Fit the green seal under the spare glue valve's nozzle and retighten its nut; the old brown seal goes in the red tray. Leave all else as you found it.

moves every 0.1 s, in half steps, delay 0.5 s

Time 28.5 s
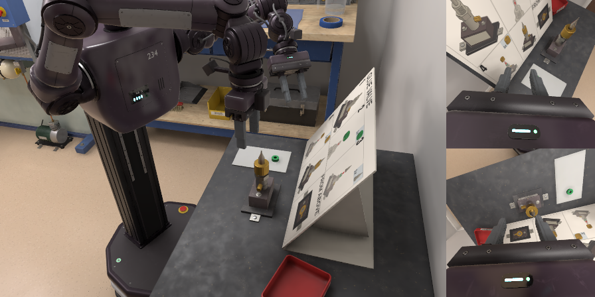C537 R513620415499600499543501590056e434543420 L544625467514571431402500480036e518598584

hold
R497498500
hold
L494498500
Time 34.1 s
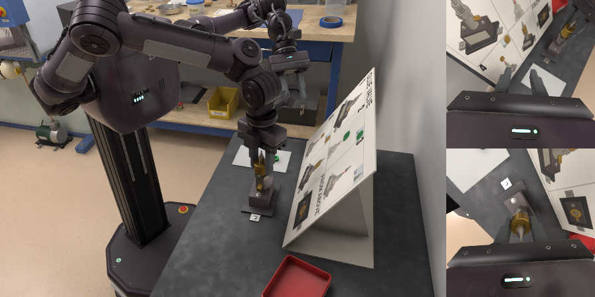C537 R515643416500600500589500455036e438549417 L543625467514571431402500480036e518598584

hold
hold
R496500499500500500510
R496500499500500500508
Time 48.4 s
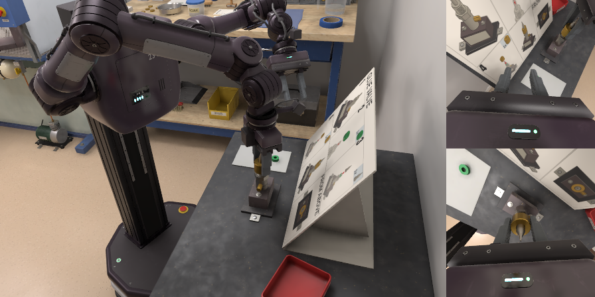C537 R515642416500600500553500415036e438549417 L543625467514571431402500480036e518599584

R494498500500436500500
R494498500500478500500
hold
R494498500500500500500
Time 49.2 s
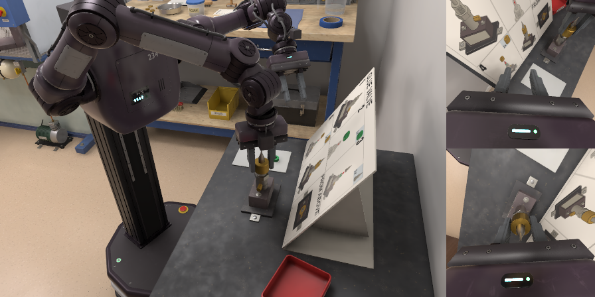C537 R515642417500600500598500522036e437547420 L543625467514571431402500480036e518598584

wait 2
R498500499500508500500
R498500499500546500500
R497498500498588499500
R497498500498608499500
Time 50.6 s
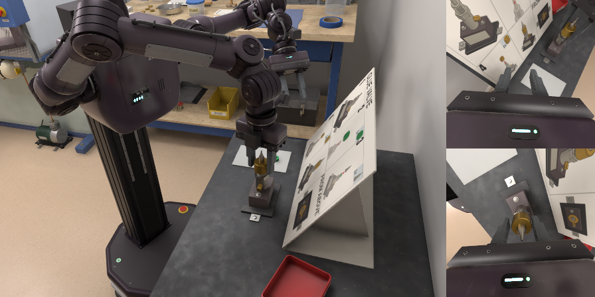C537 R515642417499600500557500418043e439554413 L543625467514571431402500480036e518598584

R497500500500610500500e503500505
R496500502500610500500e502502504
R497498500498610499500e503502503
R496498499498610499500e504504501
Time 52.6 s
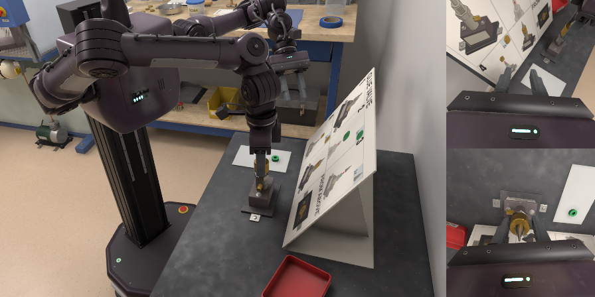C537 R515642417500600499540501592043e440559408 L543625467514571431402500480036e518598584

R497498500500500500460
hold
R497498500500500500460
hold
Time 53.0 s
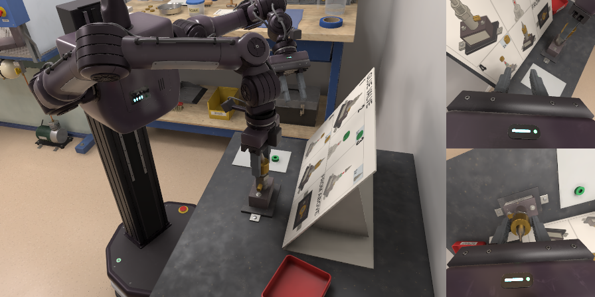C537 R515642417500600500549500587043e440560407 L543625467514571431402500480036e518598584

R497498500500492500500
R497498500500454500500e500488513
R497498500500412500500
R499498502500394500500
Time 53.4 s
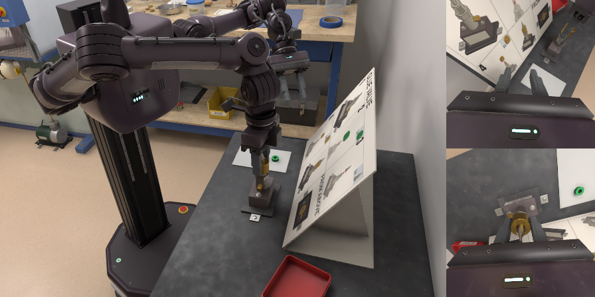C537 R515642416500600500549500587035e440560407 L543625467514571431402500480036e518598584

R497498503500390500500e498476524
R497498503500388500500
R497498503500390500500
R497498503500390500500e497480529
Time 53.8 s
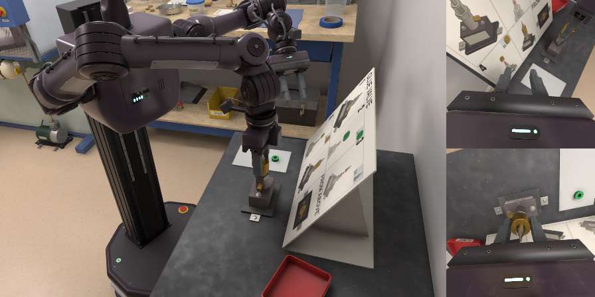C537 R515642416500600500526500596035e440557409 L543625467514571431402500480036e518598584

R496498505500390500500e499486523
R496498505500390500500e503494513
R496498505502390501500e506500505
R495498506502388501500e506504502
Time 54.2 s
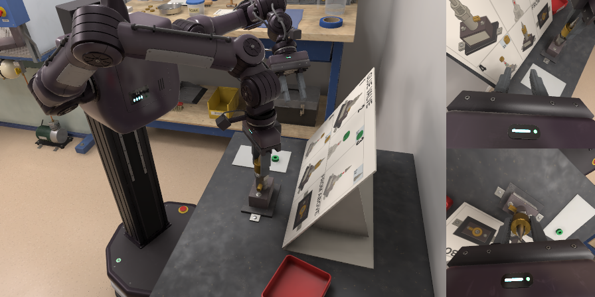C537 R515642416500600500438500578035e439552414 L543625467514571431402500480036e518599584

R495498506500388500500e507506501
R495498506500390500500e505504504
R493498505502390501500e506504505
R493498505502390501500e507504504
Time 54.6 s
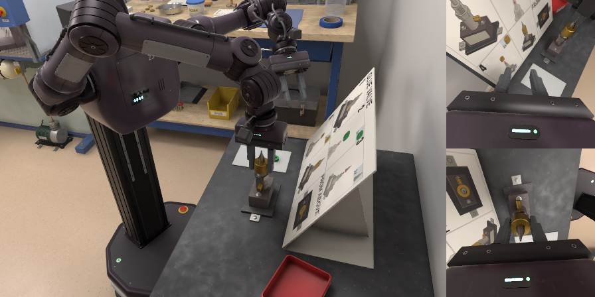C537 R515642416500600500400500507035e438549417 L544625467514571431402500480036e518599584

R493498505500390500500e506502505
R492498504500390500500e506502505
R492498504499390502500e506504502
R492498504499390502500e507506501
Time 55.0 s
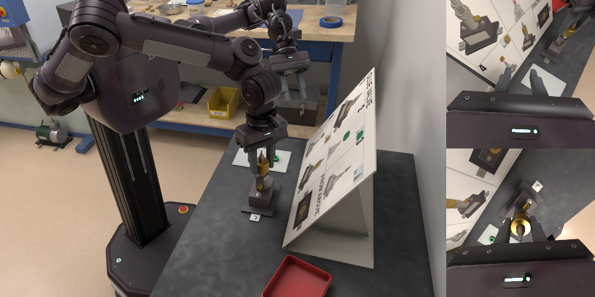C537 R515642416500600500429500430035e438549417 L544625467514571431402500480036e518599584

R492498504499390502500e506506502
R493498502500392500500e506504505
R493498502500390500500e506502505
R492498501499390502500e506504502
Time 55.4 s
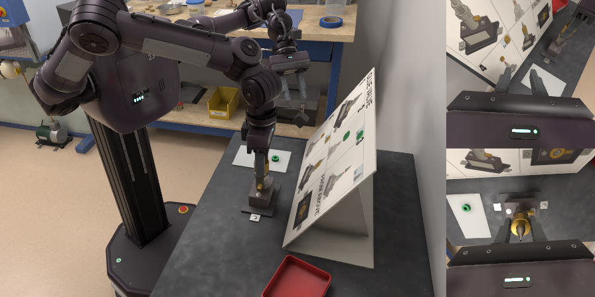C537 R515642416500600500494500400035e438549417 L544625467514571431402500480036e518599584

R493498499499390502500e505502504
R494498500500390500500e504500508
R494498500500398500500
R494498500500438500500
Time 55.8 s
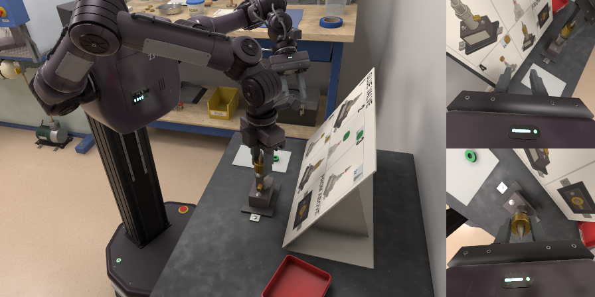C537 R515642417500600500570500428035e438549417 L543625467514571431402500480036e518599584

R494498500500478500500
hold
hold
R494498500500502500510
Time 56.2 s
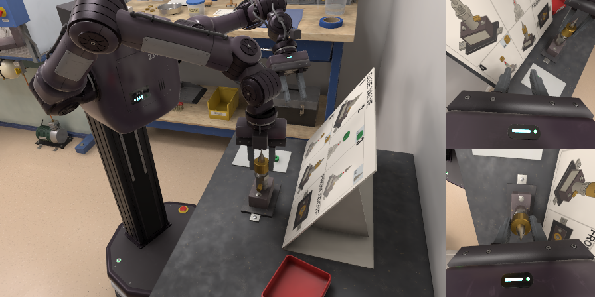C537 R515642417500600500600500504035e437548419 L543625467514571431402500480036e518599584

R494498500500502500508
hold
hold
R498500499500508500500
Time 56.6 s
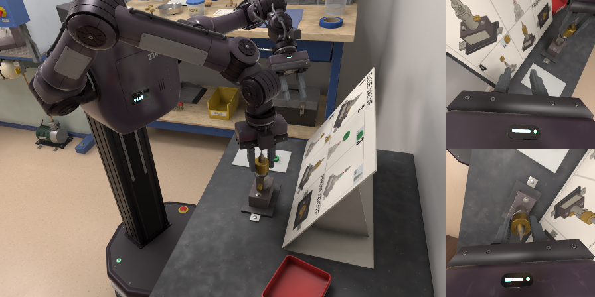C537 R515642417500600500597500523035e437547419 L543625467514571431402500480036e518598584

R498500499500548500500
R497500500500588500500
R496500499500606500500
R496498499500610500500
R497498500500610500500
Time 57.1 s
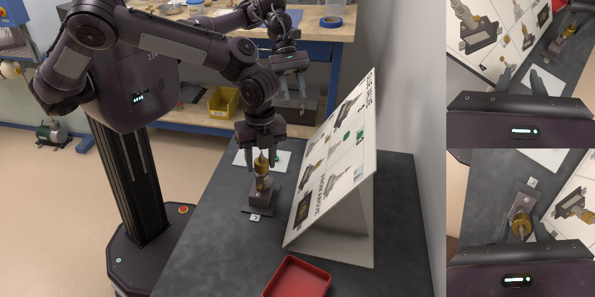C537 R515642417500600500598500521043e437547419 L543625467514571431402500480036e518598584

R497498500500610500500
R497500500500610500500
R497500500500610500500
R497500500500608500500e509518492
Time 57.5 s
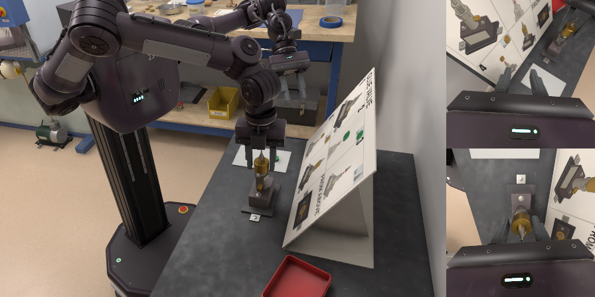C537 R515642417500600500586500448043e438552414 L543625467514571431402500480036e518598584

R496498499500610500500e506506500
R494498500498610499500e503502503
R496498502498610499500e506504502
R497498500500610500500e506502505
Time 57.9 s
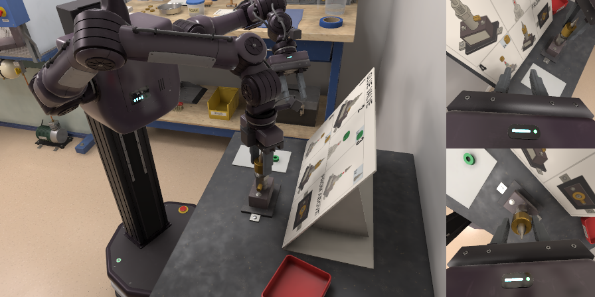C537 R515642417499600500529500404043e440557409 L543625467514571431402500480036e518598584

R498498499500610500500e505500507
R497500500500608500500e505504504
R497498500500610500500e504504501
R496498499500610500500e503502503
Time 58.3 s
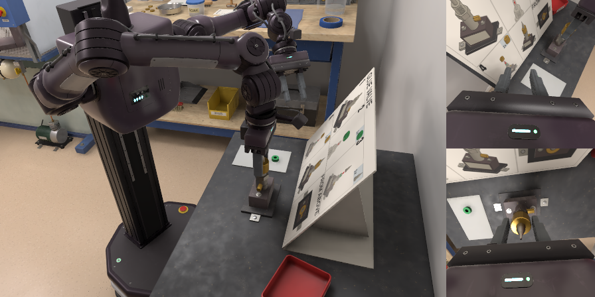C537 R515642417500600500448500414043e440558409 L543625467514571431402500480036e518599584

R496498499500610500500e503500503
R497500500500610500500e504506501
R497500500500610500500e504506501
R497500500500610500500e503504503
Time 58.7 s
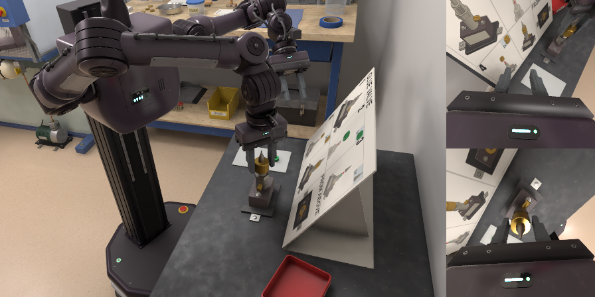C537 R515642417500600500400500491043e440558409 L543625467514571431402500480036e518598584

R497498500500610500500e503502503
R496498502500610500500e506504502
R494498500500610500500e505502504
R497500500500610500500e503500505
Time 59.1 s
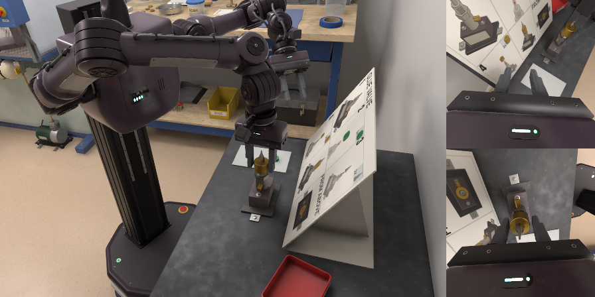C537 R515642417500600500420500560043e440558408 L543625467514571431402500480036e518598584

R497498500500602500500e506506502
R497498500500564500500
hold
hold
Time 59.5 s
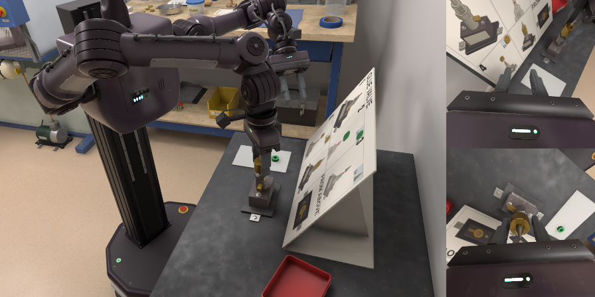C537 R515642417500600500491500600043e440558408 L543625467514571431402500480036e518598584

R496498499498500499460
R496498499498500499460
R497500500500500500460
R497500500
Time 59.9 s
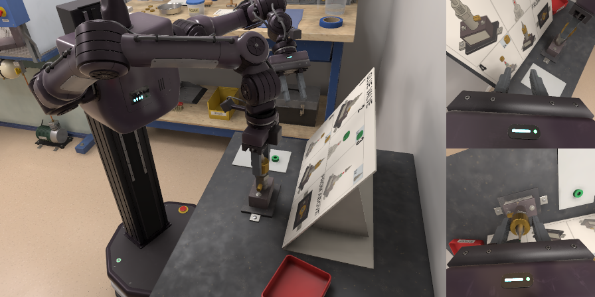C537 R515642417500600500549500587043e440559408 L543625467514571431402500480036e518598584

hold
R499498502501500498465
R499498502501492498500
R499498502500456500500
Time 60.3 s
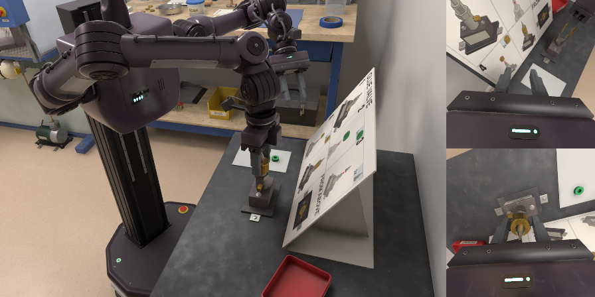C537 R515642417500600499549500587043e440559408 L543625467514571431402500480036e518598584

R499496502500420500500e497480519
R497496503500402500500
R497496503500398500500
R497494503500398500500e498478524
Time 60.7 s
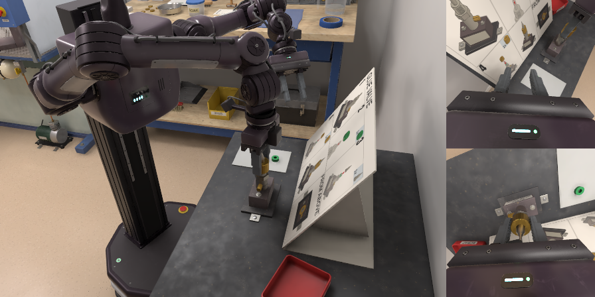C537 R515642416500600500548500587036e440559408 L543625467514571431402500480036e518599584

R497494503500398500500
R497494503500398500500
R496492505502398501500
R496492505502398501500
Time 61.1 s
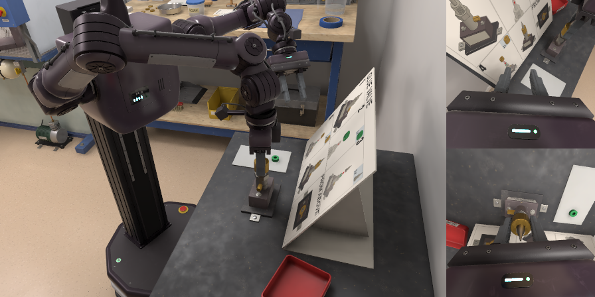C537 R515642416500600500482500598036e439554411 L543625467514571431402500480036e518599584

R496492505500398500500e503496513
R495490506500398500500e505502504
R495490506502398501500e505502504
R495490506502398501500e506502505
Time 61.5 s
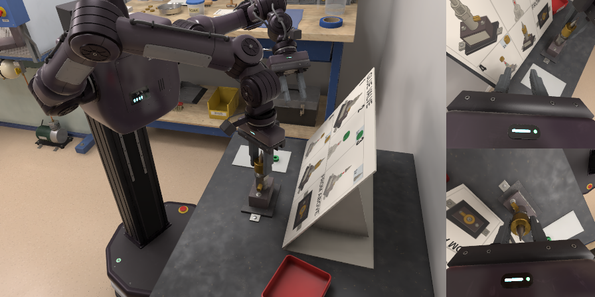C537 R515642416500600500425500566036e438550416 L543625467514571431402500480036e518599584

R495490506502400501500e505502507
R495490506502400501500e506502505
R493490505502398501500e506502505
R493490505500398500500e505502507
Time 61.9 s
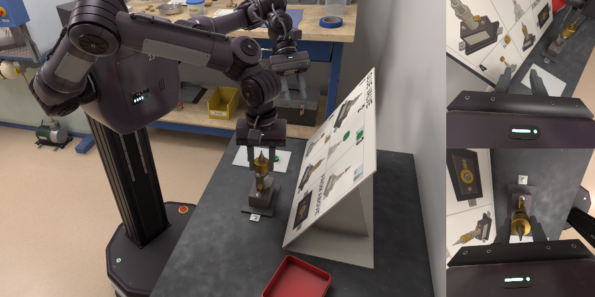C537 R515642416500600500400500495036e438549417 L544625467514571431402500480036e518599584

R493490505500398500500e505500507
R493490505502398501500e506502505
R492490504500406500500e506500508
R493492502500442500500
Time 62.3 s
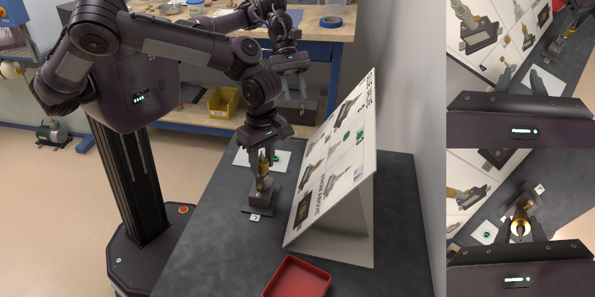C537 R515642416500600500431500428036e438549417 L544625467514571431402500480036e518599584

R494498500500480500500
hold
hold
R494484500
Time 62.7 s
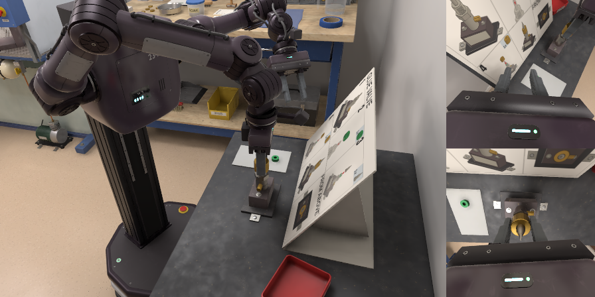C537 R515641417500600500500500400035e437548418 L543625467514571431402500480036e518599584

R494466500
R494452500500500500500
R496446499
R497444497
